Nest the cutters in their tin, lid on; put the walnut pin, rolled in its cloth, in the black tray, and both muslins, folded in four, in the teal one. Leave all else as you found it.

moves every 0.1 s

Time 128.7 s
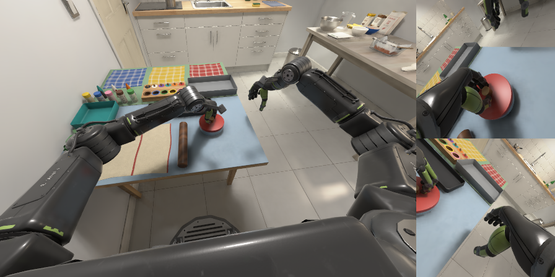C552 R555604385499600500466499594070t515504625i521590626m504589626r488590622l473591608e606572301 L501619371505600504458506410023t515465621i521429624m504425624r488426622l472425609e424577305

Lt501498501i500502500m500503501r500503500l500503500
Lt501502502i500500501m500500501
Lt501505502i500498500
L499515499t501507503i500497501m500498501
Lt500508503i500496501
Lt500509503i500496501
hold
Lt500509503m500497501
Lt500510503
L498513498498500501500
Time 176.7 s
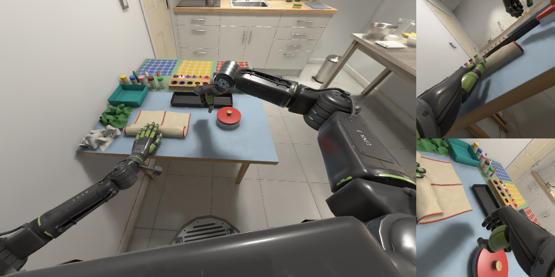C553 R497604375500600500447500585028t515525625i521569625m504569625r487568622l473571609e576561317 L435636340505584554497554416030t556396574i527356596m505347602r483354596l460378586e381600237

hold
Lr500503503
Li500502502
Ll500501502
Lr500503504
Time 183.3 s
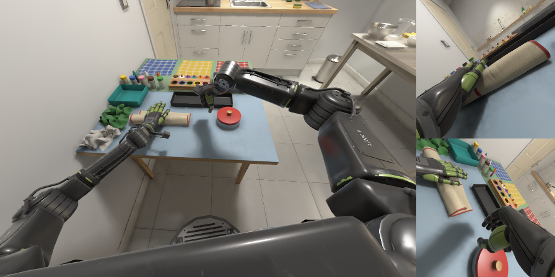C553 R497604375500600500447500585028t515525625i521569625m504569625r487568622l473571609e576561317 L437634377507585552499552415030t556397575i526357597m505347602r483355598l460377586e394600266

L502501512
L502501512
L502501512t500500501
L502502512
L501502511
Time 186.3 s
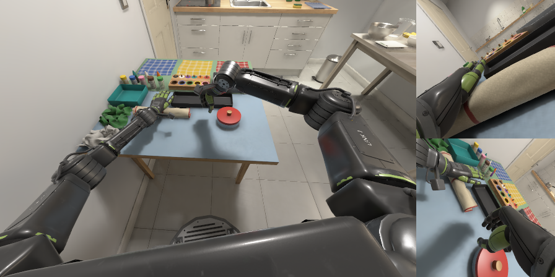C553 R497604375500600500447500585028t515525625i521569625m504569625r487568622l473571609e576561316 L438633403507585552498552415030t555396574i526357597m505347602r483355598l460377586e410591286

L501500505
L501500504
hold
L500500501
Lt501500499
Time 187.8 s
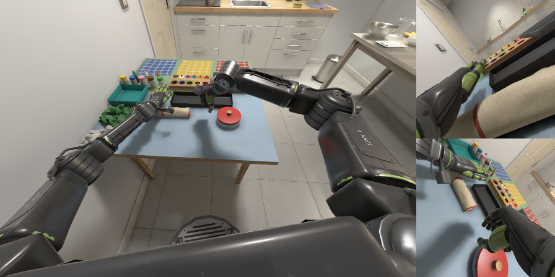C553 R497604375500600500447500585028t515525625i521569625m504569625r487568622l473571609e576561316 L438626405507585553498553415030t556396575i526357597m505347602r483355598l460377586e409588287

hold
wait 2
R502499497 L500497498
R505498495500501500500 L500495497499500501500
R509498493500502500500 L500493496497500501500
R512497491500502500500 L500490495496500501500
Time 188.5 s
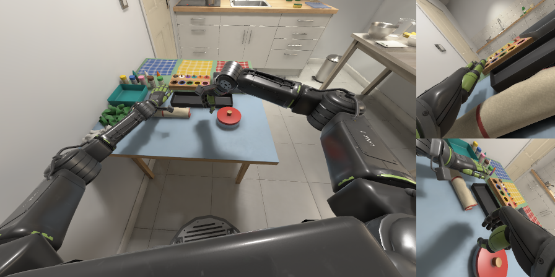C553 R499604373500600500449500586028t515525625i521569625m504569625r487568622l473571609e579561315 L438624404506586551497551414030t556396575i526357597m505347602r483355598l460377586e408586287

R516497488500503500500 L499488494494500502500
R519497485500503500500 L499485493493501502500
R523496483500504500500 L499483492492501502500
R526495481499505500500 L499483490491500502500
R527495480499505500500 L498484490490500502500e495478506
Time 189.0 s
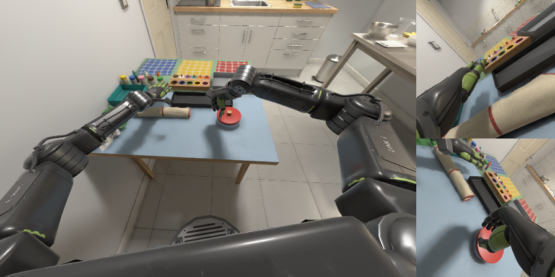C553 R510603365500600500455500589028t515525625i521569625m504569625r487568622l473571609e590560310 L437617400503592539496539408030t556396575i526357597m505347602r483355598l460377585e403577289

R527496480500505500500 L498485490490501502500
R527496480500505500500 L498487490490501502500
R526495480500505500500 L499490490490500501500
R526495480499505500500e523493482 L499491491490500500500
R526496480499504500500 L499492491490500500500
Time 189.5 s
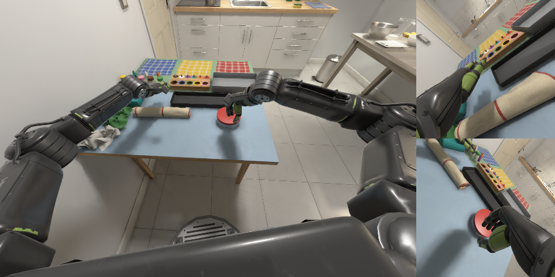C553 R525601355500600500464500593028t515525625i521569625m504569625r487568622l473571609e604558300 L436612395501598521495521402030t556396575i526357597m505347602r483355598l460377585e402569291

R524496483500504500500 L499493492492500501500
R520496485500504500500 L499493493493500501500
R516497487500503500500 L498495494494500500500
R512497490499502500500 L499496495495500500500
R508498493 L500497496496500500500
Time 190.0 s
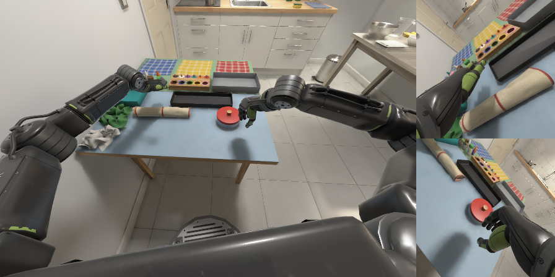C553 R535599348499600500470500595028t515525625i521569625m504569625r487568622l473571609e613557291 L435609392501600508495508401030t556396575i526357597m505347602r483355598l460377585e403565293

R505498495500501499500 L499497497
R503498497
L499498499500500500500
hold
hold
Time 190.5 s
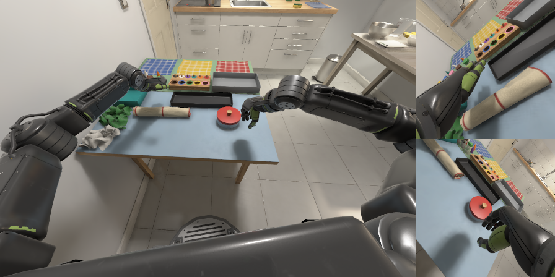C553 R537599347500600500471500596028t515525625i521569625m504569625r487568622l473571609e614556290 L435608391500600506494506400030t556396575i526357597m505347602r483355598l460377585e403564294

hold
R499499499
R498499499 L499499498
R498499499 L498500498
hold
R499499499 L499499499
hold
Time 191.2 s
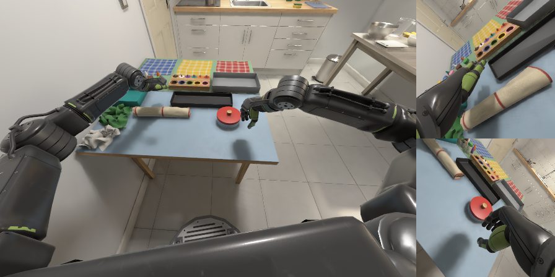C553 R536599347500600500471500596028t515525625i521569625m504569625r487568622l473571609e613556290 L435609391500600506494506400030t556396575i526357597m505347602r483355598l460377585e403564293

hold
Lt504502500i500501502
Lt518518510i499509510m500506506r500502502
Lt521547529i497517517m499521516r502510510l502503503
Lt501575543i495532523m499536520r503517515l504506507
Lt458589540i496525516m500536515r504527518l508512512
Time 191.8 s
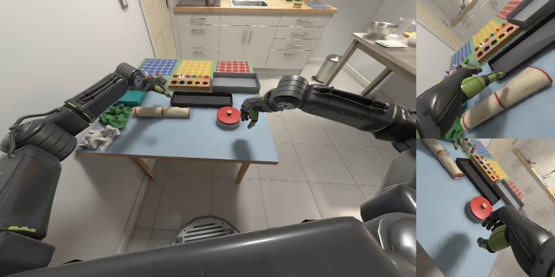C553 R536599347500600500471500596028t515525625i521569625m504569625r487568622l473571609e613556290 L435609391500600506494506400060t573453611i522382618m504375621r485368610l463381590e403564293

Lt441572522i498520510m500523507l509513512
Lt457541506m500513503r502517508l506509508
Lt481520497r501511504
Lt491508497l502504503
Lt494495500i500503500m500506500r500509501l502505503
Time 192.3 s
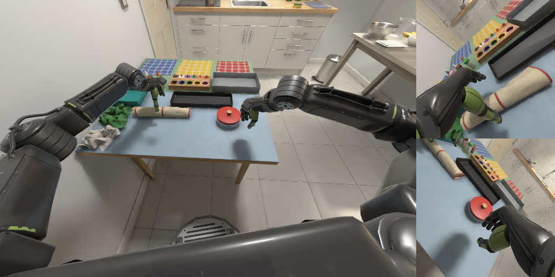C553 R536599347500600500471500596028t515525625i521569625m504569625r487568622l473571609e613556290 L435609391500600506494506400096t519511624i521398625m504394626r487392621l471395602e403564293

L500501499l501504502
L500503498r500505500
L499505498m500504499r500505500
L499506498i500496498m500504500
L499508497i500493498m500499500l500503502
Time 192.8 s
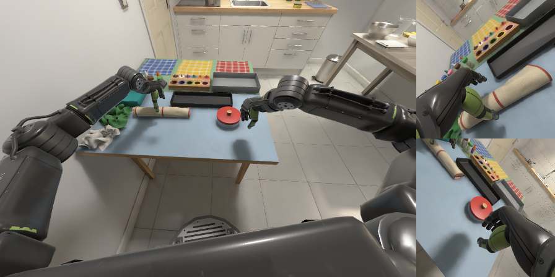C553 R536599347500600500471500596028t515525625i521569625m504569625r487568622l473571609e613556290 L435611390500600506494506400085t515503624i521405627m504401625r487401622l472399604e403565293

L500510497t500492501i500496499m500501501
L499512497t500501500i500495498m500501500l500499500
L500514497t500502500i500498499l500501500
L500514497
L500513497e500503498
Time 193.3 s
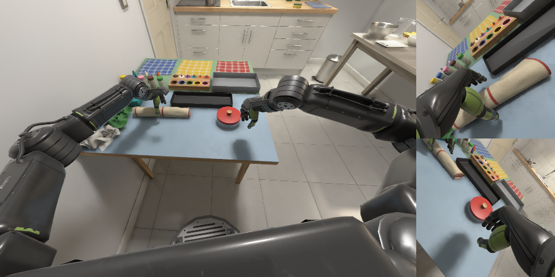C553 R536599347500600500471500596028t515525625i521569625m504569625r487568622l473571609e613556290 L435619389501600506494506400085t515504625i521405627m504402625r487402622l472404607e403569292

L499511497l500498499
L499509497
L499508497t500495501i500494499m500502500
L499505498t500482502i501500500m500505500
L499502499t501470500i500508501m500508500
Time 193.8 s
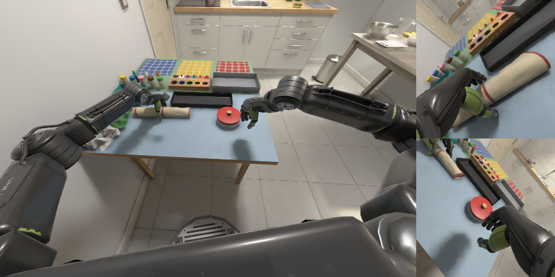C553 R536599347500600500471500596028t515525625i521569625m504569625r487568622l473571609e613557290 L435624388500600506494506400074t515494626i521403627m504406625r487402622l473404606e403571291

L500501499t501471498i500512502m500508500
Lt500512499i500495499m500497500
Lt499528498i500492497m500493500
Lt499527499
Lt500511498
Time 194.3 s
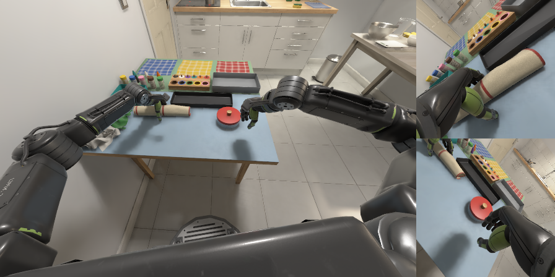C553 R536599347500600500471500596028t515525625i521569625m504569625r487568622l473571609e613557290 L435625388500600506494506400085t515503625i521403626m504403625r487402622l473404606e403571291

Lt500491500i500505500m500511500r500510500l500509503
Lt500488500i500512500m500512500r500512500l500512503
Lt500488500i500512500m500512500r500512500l500513502
Lt500490500i500511500m500512500r500512500l499508499
Lt500490500i500512500m500512500r500512500
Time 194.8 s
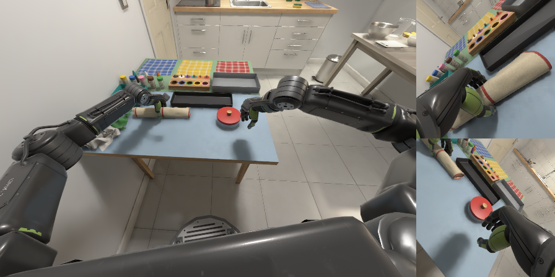C553 R536599347500600500471500596028t515525625i521569625m504569625r487568622l473571609e613557290 L435625388500600506494506400054t515488625i521418626m504420626r487419622l473421610e403571291

Lt500490500i500512500m500512500r500512500l499507499
Lt500491500i500512500m500512500r500512500l500512500
Lt500490500i500511500m500505500r500511500l500507500
Lt500489500i500506500m500506500r500505500l501505500
Lt500497499i500503499m500503499r500506500l500504500
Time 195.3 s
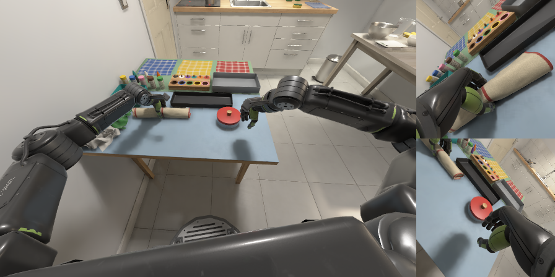C553 R536599347500600500471500596028t515525625i521569625m504569625r487568622l473571609e613557290 L435624388500600506494506400038t515483626i521429626m504431626r487431622l472431609e403571291

Lt501484496i500510497m500507498r500508499l500507500
Lt502474493i500516496m500510497r500508499
Lt502468492i500517496m500510497r501506498
Lr501506498
hold
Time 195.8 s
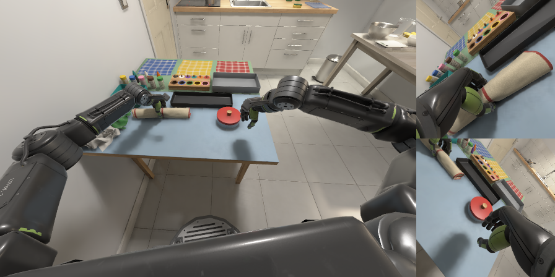C553 R536599347500600500471500596028t515525625i521569625m504569625r487568622l473571609e613557290 L435625388500600506494506400036t516484625i522432626m504433625r487435622l472437609e403571291

Lr500505498
hold
hold
Lr501504499
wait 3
L500496499
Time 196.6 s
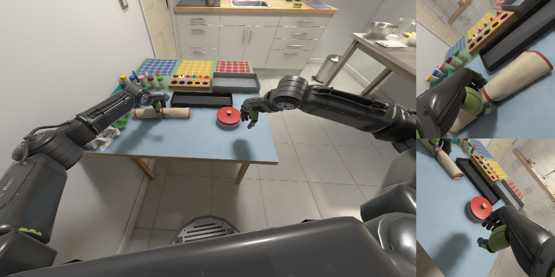C553 R536599347500600500471500596028t515525625i521569625m504569625r487568622l473571609e613556290 L435625388500600506494506400036t516484625i522432626m504433625r487435622l472437609e403571291

L500495499
L500492499
L499489498
L499486498
L500484499
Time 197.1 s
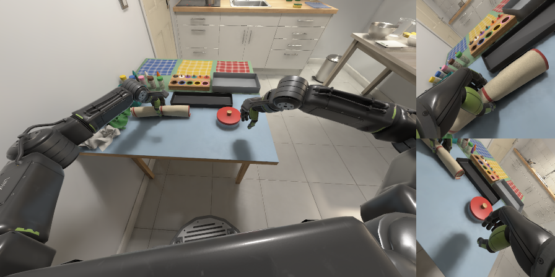C553 R536599346500600500471500596028t515525625i521569625m504569625r487568622l473571609e613556290 L435620388501600506494506400036t517483625i522432626m504433626r488435622l472437609e402570291

L500482499
L499480499
L499479499
L500480498
L500482498
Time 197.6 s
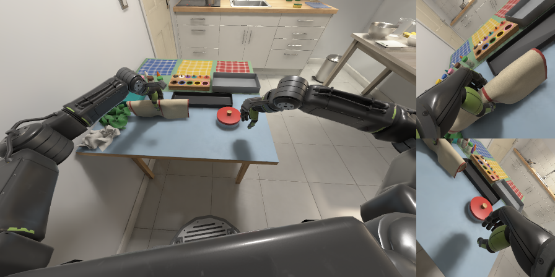C553 R536599346500600500471500596028t515525625i521569625m504569625r487568622l473571609e613556290 L435611388501600506494506400036t517483625i522432626m504433626r488435622l472437609e401566291

L500483499
L500486499
L500489499
L500492499
L500494499
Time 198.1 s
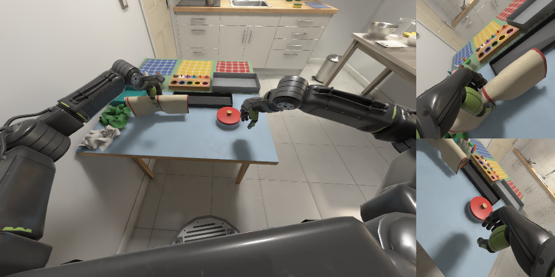C553 R536599346500600500471500596028t515525625i521569625m504569625r487568622l473571609e613556290 L435605388501600506495506400036t517483625i522432626m504433626r488435622l472437609e401563292

L500496499
hold
hold
hold
hold
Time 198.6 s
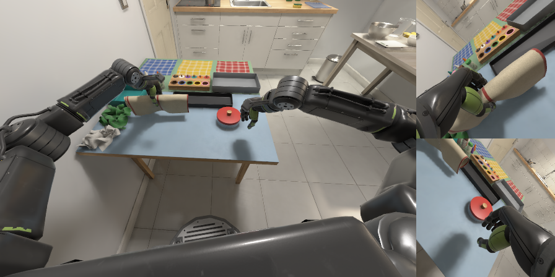C553 R536599346500600500471500596028t515525625i521569625m504569625r487568622l473571609e613557290 L435604388501600506495506400036t517483625i522432626m504433626r488435622l472437609e401563292

hold
hold
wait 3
L499498498
L498498496 B501500499
L496498494500499500500 B503500497
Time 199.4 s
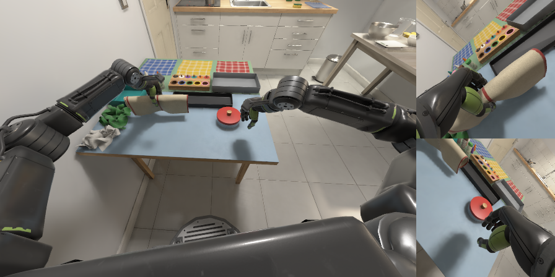C553 R537599346500600500471500596028t515525625i521569625m504569625r487568622l473571609e613557290 L435604388501600506494506400036t517483625i522432626m504433626r488435622l472437609e400563292

L494498492 B505499495
L492499491500499500500 B507499494
L491498488500499501500e488497492 B508499493
L490498485500498501500 B510499491
L489497483500498500500 B511498490
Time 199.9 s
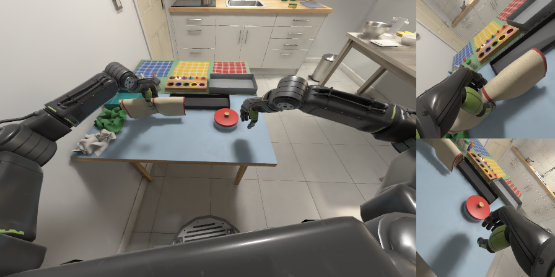C553 R538599344500600500473500596028t515525625i521569625m504569625r487568622l473571609e614556286 L434604383500600506494506400036t517483625i522432626m504433626r488435622l472437609e395563289

L488499482499498499500 B512498489
L487498480500497500500 B513498488
L486498478500497500500 B514498486
L485499478500497500500 B515498486
L486499477500498500500 B516498486
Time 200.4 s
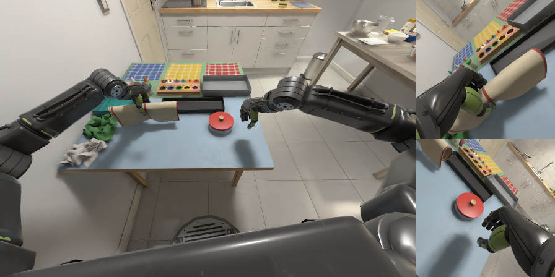C553 R543601349500600500471500596028t515525625i521569625m504569625r487568622l473571609e620558293 L430607374500600506502506400036t517483625i522432626m504433626r488435622l472437609e391566281

L486498476499498500500 B516498486
L486498476499497500500 B516498485
L486498475500497500500 B516498485
L487498476500497500500 B516497485
L487498477500497500500 B515497486
